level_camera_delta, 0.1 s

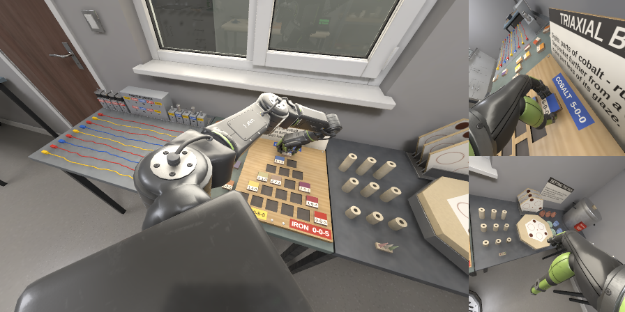R 444 119 -12, 0 100 0, 89 0 46, 96, tips 15 -12 123, 21 106 124, 4 106 125, -13 107 122, -28 104 102. L 250 565 524, -2 100 0, 95 2 -32, 37, tips 15 -20 124, 24 -72 125, 6 -72 125, -10 -43 56, -22 -41 51. Base. Head 63 49. Camera 597, 0 75 66, 100 0 0

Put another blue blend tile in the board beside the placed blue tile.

R500500500t500500500 L500500500500500500501t500502500i500499500m500499500r500500500l501501501 B500500500 E499500
